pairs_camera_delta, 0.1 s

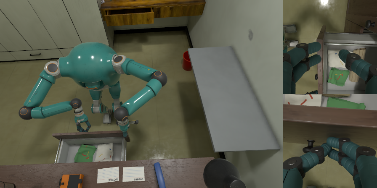R -410 275 1168, 13 90 42, -99 16 -5, 0, tips 0 -6 145, 12 3 145, -12 3 146. L -95 228 1001, 3 54 84, 2 84 -54, 28, tips 0 23 145, 12 -22 146, -12 -22 147. Base. Camera 1840, -5 -53 -85

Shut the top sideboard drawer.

R: position x=+3 y=+17 z=-12 rotation rx=-3.1 ry=+0.7 rz=-0.3 thumb thumb_x=+0 thumb_y=+2 thumb_z=-1 index index_x=+0 index_y=-1 index_z=+0 middle middle_x=+0 middle_y=-1 middle_z=+0 | L: position x=+0 y=+1 z=+0 rotation rx=+0.1 ry=+0.0 rz=+0.0 grip=+1 thumb thumb_x=+0 thumb_y=+0 thumb_z=+0 index index_x=+0 index_y=-1 index_z=+0 middle middle_x=+0 middle_y=+0 middle_z=+0 | base forward=+0 left=+0 turn_left=+0.0
